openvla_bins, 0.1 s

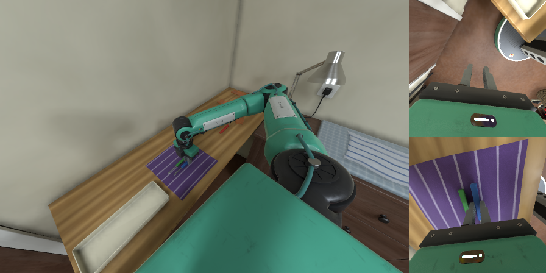R -81 116 662, 0 71 71, 77 45 -45, 12. L -479 393 218, 0 71 70, 98 13 -14, 26. Base. Head -43 45. Camera 1395, 0 -71 -71

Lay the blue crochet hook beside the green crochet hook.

128 128 128 128 128 128 0 128 128 128 128 128 128 60 128 128 128 128 128
